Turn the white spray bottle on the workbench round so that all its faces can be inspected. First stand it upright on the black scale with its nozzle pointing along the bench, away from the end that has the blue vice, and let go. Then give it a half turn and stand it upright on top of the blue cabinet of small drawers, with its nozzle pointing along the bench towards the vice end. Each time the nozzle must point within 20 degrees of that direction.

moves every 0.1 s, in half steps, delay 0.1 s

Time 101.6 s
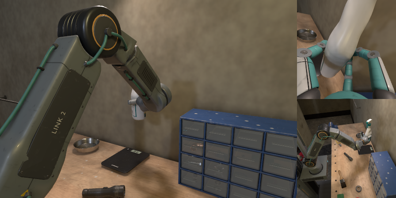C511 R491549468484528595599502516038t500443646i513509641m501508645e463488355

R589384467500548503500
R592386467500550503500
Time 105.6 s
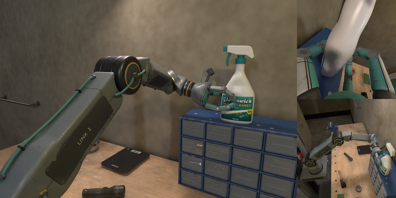C511 R568542415584525451448509415038t500442646i514508640m502508645e474513380

Rt500502500i499500500m500499500
Rt500498500i501501500m498501500
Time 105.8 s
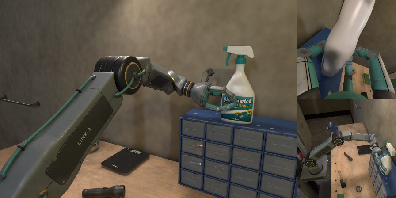C511 R568542415584525451448509415038t500442646i514508640m502508645e474513380

Rt500497500i502502500m495502500
Rt500493500i513508503m485505501
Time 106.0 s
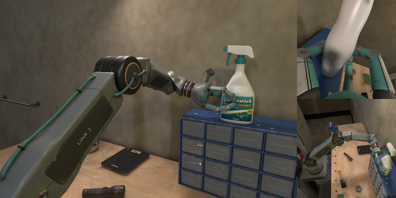C511 R568542415584525451448509415042t500439646i515508641m501509645e474513380

Rt500481499i529517505m460519499
Rt500478499i535521505m445524499
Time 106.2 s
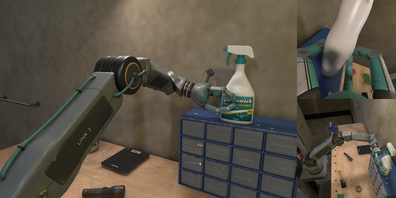C511 R568542415584525451448509415046t500437646i517510641m498510645e474513380

Rt500488500i528517503m455520500
Rt500500501i517510501m474510500
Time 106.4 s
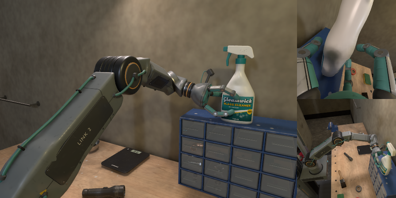C511 R568542415584525451448510415089t500423646i538522646m471522646e474513380

Rt500508501
R487494504t500509501
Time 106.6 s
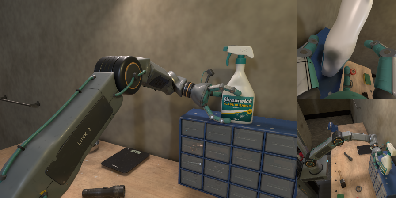C511 R568542415584525451448510415119t500419646i552530647m447532646e474513380

R462486518t500510500i502501500
R434474535t500509500
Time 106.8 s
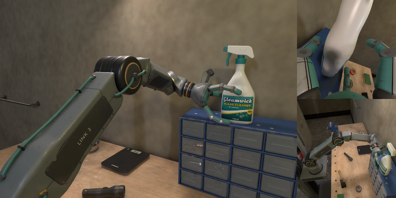C511 R568542416584525451448510415118t500425647i554532647m445532646e474513380

R408464550t500508500
R397456558
